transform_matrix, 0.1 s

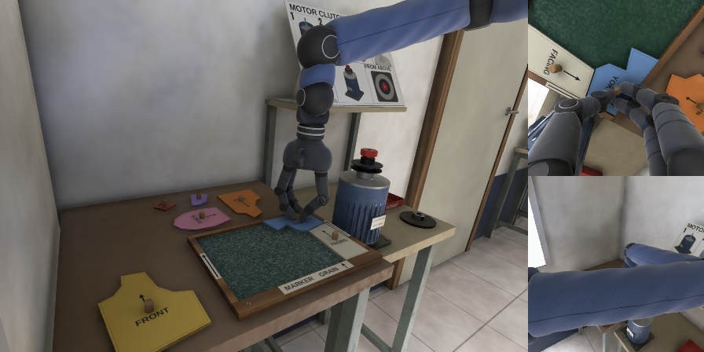R 696 -281 38, 2 0 -100, 98 19 2, 1, tips 0 -12 176, 15 15 178, -15 7 177. Camera 383 280 337, 57 -75 -32, -78 -62 6
matrix: -0.189 0.982 0.018 0.696 0.982 0.189 0.003 -0.281 -0.001 0.018 -1.000 0.038; gripper: 0.001; thumb: 0.000 -0.012 0.176; index: 0.015 0.015 0.178; middle: -0.015 0.007 0.177

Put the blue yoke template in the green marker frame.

matrix: -0.189 0.982 0.018 0.696 0.982 0.189 0.003 -0.284 0.000 0.018 -1.000 0.038; gripper: 0.000; thumb: 0.000 -0.008 0.175; index: 0.015 0.008 0.176
